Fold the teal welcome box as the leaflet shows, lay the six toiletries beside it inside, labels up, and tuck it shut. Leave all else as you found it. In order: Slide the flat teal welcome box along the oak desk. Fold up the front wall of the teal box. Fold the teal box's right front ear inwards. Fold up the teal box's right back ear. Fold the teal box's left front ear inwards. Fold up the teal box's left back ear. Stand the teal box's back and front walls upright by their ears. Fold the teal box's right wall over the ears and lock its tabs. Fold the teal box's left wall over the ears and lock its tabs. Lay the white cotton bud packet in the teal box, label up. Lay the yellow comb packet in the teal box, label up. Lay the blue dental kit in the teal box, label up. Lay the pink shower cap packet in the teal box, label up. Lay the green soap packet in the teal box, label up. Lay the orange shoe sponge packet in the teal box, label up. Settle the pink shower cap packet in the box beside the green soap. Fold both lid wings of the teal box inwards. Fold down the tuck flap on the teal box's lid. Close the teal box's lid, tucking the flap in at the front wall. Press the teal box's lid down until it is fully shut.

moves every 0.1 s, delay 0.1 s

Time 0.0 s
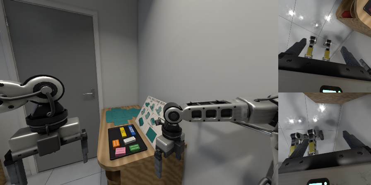C510 R525586328500600501581500559110e594523309 L443562301500600500581500559110e400517245 E464509

hold
R500498500 L500498500
R500492500e500492500 L500492500e500492500
R500484500e500483500 L500484500e500483500
R500477500e500478500 L500477500e500478500
R500474500e500477499 L500474500e501477500
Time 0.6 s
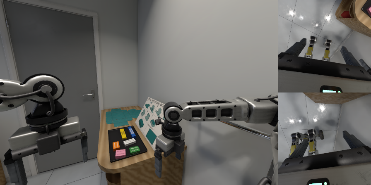C510 R525585328500600501581500559110e594522308 L443561301500600500581500559110e400517245 E464509

R500476500e500479499 L500477500e501479500
R500481500e500481500 L500480500e500481500
R500481500e500481500 L500481500e500481500
R500481500e500481500 L500481500e500481500
R500481500e500481500 L500482500e500481500
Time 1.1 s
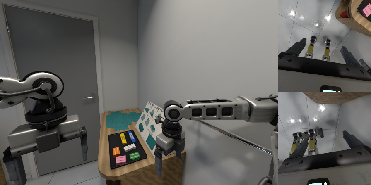C510 R525584328500600501581500559110e594523308 L443560301500600500581500559110e400518245 E464509

R500483500e500481501 L500482500e500481500
R500487500e500482501 L500486500e499483500
R500494500e500490501 Le499490500
hold
L500500500
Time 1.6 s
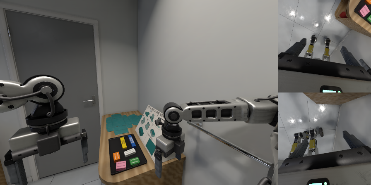C510 R525586328500600501581500559110e594523309 L443562301500600500581500559110e400517245 E464509

hold
hold
hold
B503500503
B510500508
B518500513
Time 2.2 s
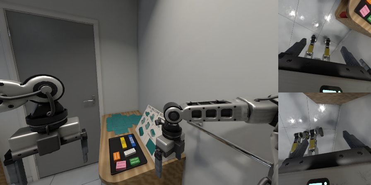C510 R524585329500600501581500559110e593523309 L443561302500600500581500559110e400517245 E464509

B526500519
B532501525
R499500500 B539501530
B545502534
R499500501 B551502539
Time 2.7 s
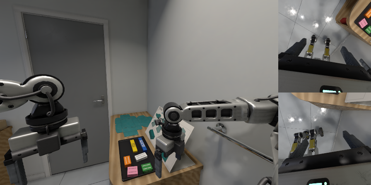C510 R524585328500600501581500559110e590522312 L443561301500600500581500559110e398517246 E464509

L499501500 B555502543
B559502546
L499500500 B563503549
B566503551
B568503553
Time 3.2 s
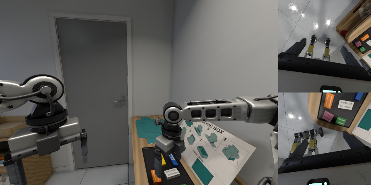C510 R524585328500600500581500559110e589522313 L443561301500600500581500559110e397517245 E464509

R499500500 B570504554
B570504554
B569503553
B568503552
B566503551
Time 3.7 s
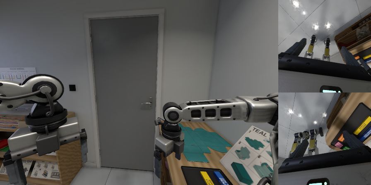C510 R524585328500600500581500559110e589522313 L443561301500600500581500559110e397517245 E464509

B563503549
B559503546
B555502543
B550502539
B544501534
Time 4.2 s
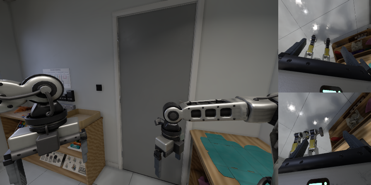C510 R524585328500600500581500559110e590522312 L443561301500600500581500559110e398517245 E464509

B538501529
B532501524
R501500499 B525501519
B517500514
R502499499 L502499499 B509500508
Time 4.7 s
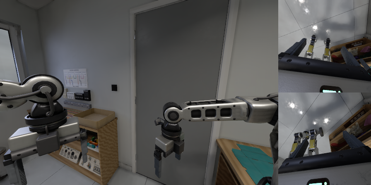C510 R524586328500600500581500559110e593522309 L443562301500600500581500559110e400517244 E464509

B503500501
B502500495
L500500500 B505500489
B509500483
B512499477
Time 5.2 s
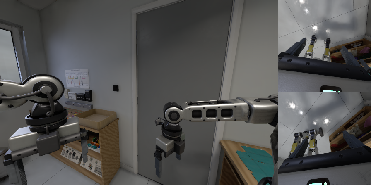C510 R525585328500600501581500559110e594523308 L443561301500600500581500559110e400517246 E464509

B514499471
L501500501 B517499465
B519500459
B522499454
R501500500 B524499449
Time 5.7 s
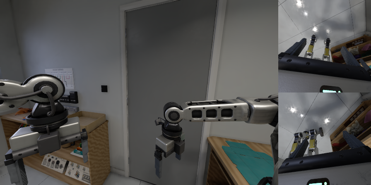C510 R525585328500600501581500559110e594523309 L444561302500600500581500559110e400517245 E464509

B527499444
B529499439
B530498435
B532497431
L501500500 B534497428
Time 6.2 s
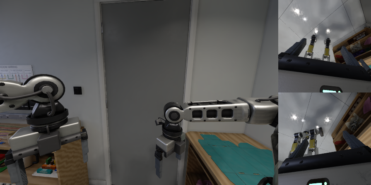C510 R525585328500600501581500559110e594523308 L444561302500600500581500559110e400517245 E464509

B535498425
B536498423
L501500500 B537497420
R501501500 B538497419
B539497418
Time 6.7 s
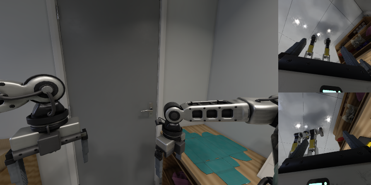C510 R525585328500600501581500559110e596523307 L444561302500600500581500559110e400517250 E464509

B539497417
B539497417
B539497417
B538497418
B538497419
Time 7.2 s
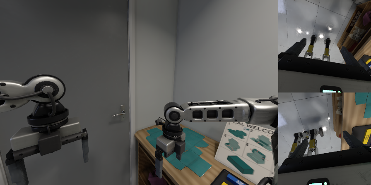C510 R525585328500600501581500559110e596523307 L444562302500600500581500559110e400517250 E464509

B537497421
B536498423
B535498426
B533498429
B532498432
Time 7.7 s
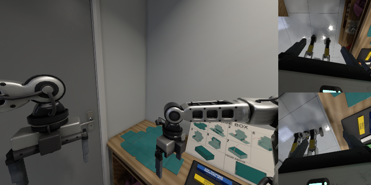C510 R525585328500600501581500559110e594523308 L444562302500600500581500559110e401517245 E464509

B530498436
B528498440
B526499445
R500500500 B523499450
L499500499 B521499455
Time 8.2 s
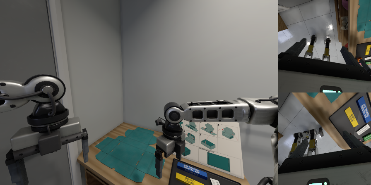C510 R525586328500600500581500559110e595523307 L444561302500600500581500559110e400517248 E464509

B519499461
B516500466
R499499500 B513500472
B510500478
B507500485
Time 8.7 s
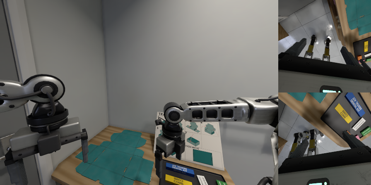C510 R525585328500600501581500559110e594523308 L444561301500600500581500559110e400517246 E464509

B504500491
hold
hold
hold
E508510
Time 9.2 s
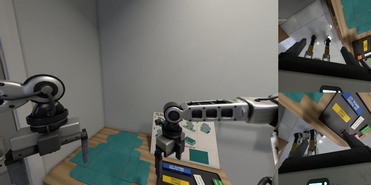C510 R525585328500600501581500559110e594523308 L444561302500600500581500559110e400517245 E464509

E526535
E551568
E572596
E582609
E577603
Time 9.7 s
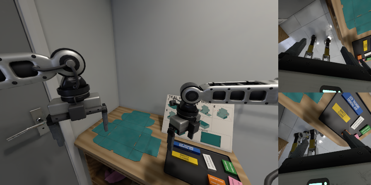C527 R546579320500600501592500540110e609516285 L461555311500600500592500540110e407510266 E477526

E559579
hold
hold
hold
hold
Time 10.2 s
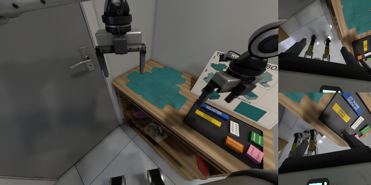C546 R568571307500600501599500516110e620509258 L483548320500600500599500516110e419503289 E492546

hold
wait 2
B501500497
B505500488
B510500475
B516499460
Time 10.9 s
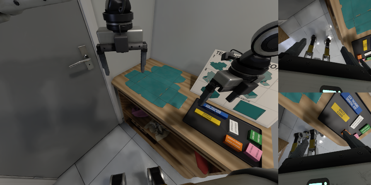C546 R568571307500600501599500515110e620509257 L484547320500600500599500515110e419503290 E492546

R501500500 L501500501 B521499448
B524499439
L501500500 B526499433
B527498430
B527498430
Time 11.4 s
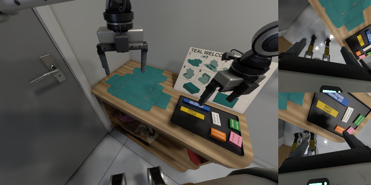C546 R568571307500600501599500515110e620509259 L484547320500600500599500515110e418503286 E492546

B526498435
L500500500 B523499443
B518499453
B513499466
B507500480
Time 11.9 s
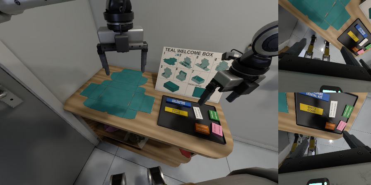C546 R568571307500600501599500515110e620509257 L484547320500600500599500515110e419503289 E492546

L499500499
R499500500 L498500499
R499500500
hold
hold
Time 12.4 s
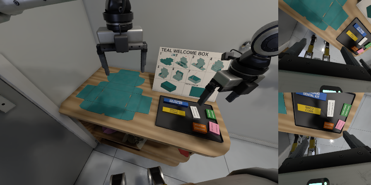C546 R568571307500600501599500515110e620508257 L483547320500600500599500515110e419503289 E492546

hold
L510505504493486489494
L520510509487471478488
L522510513484466475500
L522507515483465475494
L520503518482465476500
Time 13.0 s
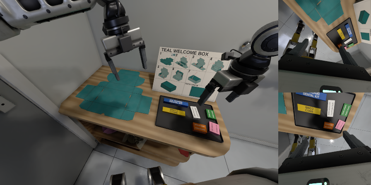C546 R568571307500600501599500515110e620508257 L493551325538592487575477562092e414515291 E492546

L516500521481466477494
L512498525480466478500e487521498
L509496528478466479494
L505495531477466480500
L501495534477467480493
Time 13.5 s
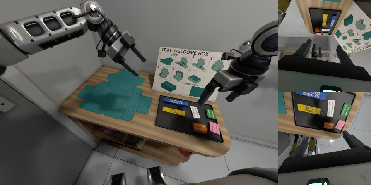C546 R568571307500600501599500515110e620508257 L499550338575566493518489598080e407527290 E492546

L496496537476468480500
L491496539475468480494
L486497541474468480500
L481499542474469479494
L477502542474470479500
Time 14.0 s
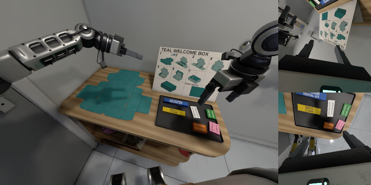C546 R568571307500600501599500515110e620508257 L494548359591536523463540584061e403536288 E492546

L472505542474470478494
L467508541474470478500
L464511540474470478494
L461513538475471477500
L458517535475471475493
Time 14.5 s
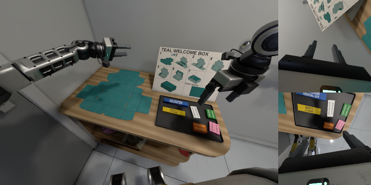C546 R568571307500600501599500515110e620508257 L474553384576518563462590520049e399540285 E492546

L454520532476471475500
L453522529477471475494
L451525525477471474500
L451527520478471473493
L451529515479470473500
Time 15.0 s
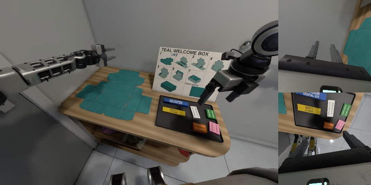C546 R568571307500600501599500515110e620508257 L450564398546521586509596472029e398539285 E492546

R500500500500500500473 L452532511480470473493
L454534507481470472500
R500500500500500500460 L456534503482469472493
R500500500500500500472 L460534497483468472500e507496505
R500500500500500500461 L464535492483468472493e506500504
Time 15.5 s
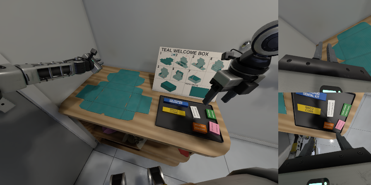C546 R568571307500600501599500515055e620508257 L422584401504541591578555471015e401535287 E492546

L469536488484468472500e506502503
R500500500500500500473 L473534485485467472493
L478534482486467473500
L484531482487469475500
L492519488492481484500
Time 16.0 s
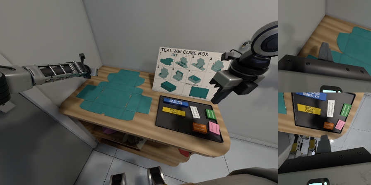C546 R568571307500600501599500515000e620509257 L409602394483566573599508515000e404539288 E492546

hold
hold
L500499500500500500500
hold
R501500501500501500500
R502501503501503501500
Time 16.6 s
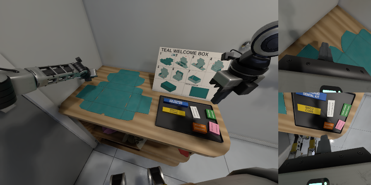C546 R568571307500600501599500515000e620509257 L408605392482571568597500526000e404540288 E492546

R504503506501505503500
R506505510502507504500
R508508513502509504500e506522498
R508510515502511505500e506528499
R507513517502513506500e506532499
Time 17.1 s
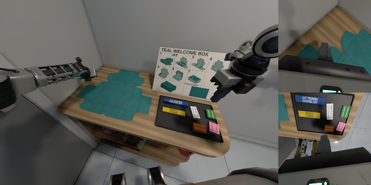C546 R571575313493600504600507500000e623519256 L408605392482571568597500526000e404540288 E492546

R505517519502514507500e504536502
R502521521501514507500e502540506
R497525523500513507500e497542512
R490528525499512507500e493541517
R482529526499510506500e488542522
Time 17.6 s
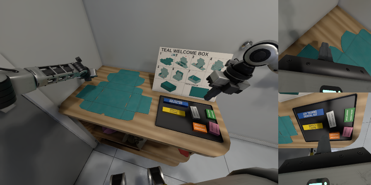C546 R571586323482598508595520477000e622541261 L407605392482571568597500526000e404540288 E492546

R475529527498508504500e483538528
R467528528498507503500e477535533
R460525528499505501500e472530537
R455521527499502499500e468523539
R452515527501500496500e464515541
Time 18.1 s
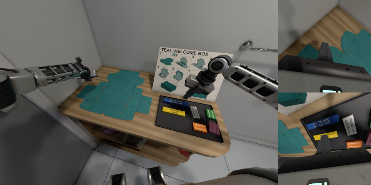C546 R554601338477597507590524464000e608559280 L408605392482571568597500526000e404540288 E492546

R451510526503499494500e462508540
R452505524504498492500e461502538
R454501522506498491500e461496535
R457496521507497491500e462491531
R462493519508497491500e464488527
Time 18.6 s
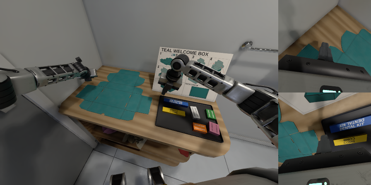C546 R527604352490599513594513468000e586559301 L408605392482571568597500526000e404540288 E492546

R468490518509498491500e467487522
R473489515509498491500e471486518
R477489513509498492500e475487514
R482490511508499494500e480489510
R487492508506499496500e486491507
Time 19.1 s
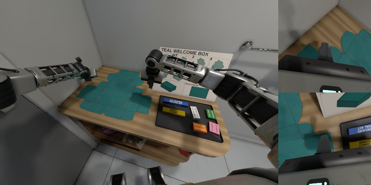C546 R511598361507595530596502473000e570552310 L408605392482571568597500526000e404540288 E492546

R493495504503499497500
R497498502
R499499501501500500500
hold
hold
